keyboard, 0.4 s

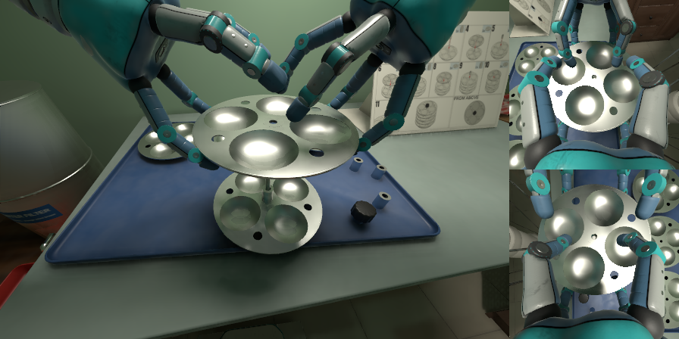R 65 80 181, -58 81 -4, 53 41 74, 84, tips 0 -49 124, 49 0 123, 0 49 123, -50 0 124. L -19 68 176, 79 61 4, 47 -56 -68, 114, tips 0 64 123, 64 0 123, 0 -64 123, -64 0 123. Base. Head -6 42. Camera 257, 0 67 74, 100 0 0

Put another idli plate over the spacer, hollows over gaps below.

R> f4 x1 middle 0 1 -1 L> f4 x1
